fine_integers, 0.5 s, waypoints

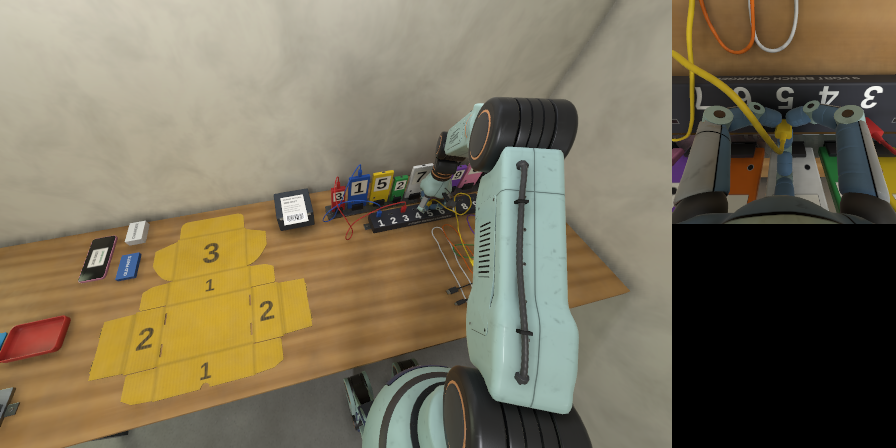R 513 -252 814, -4 0 -100, 51 86 -2, 7, tips 0 -12 130, 11 5 130, -9 6 129. Base. Camera 43 193 1509, 56 -14 -81, -24 -97 0
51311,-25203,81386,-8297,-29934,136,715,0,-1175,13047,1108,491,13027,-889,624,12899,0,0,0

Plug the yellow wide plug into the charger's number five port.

51285,-25291,81531,-8288,-29921,139,1715,0,-1766,12996,1499,709,13022,-1183,842,12907,2,23,0
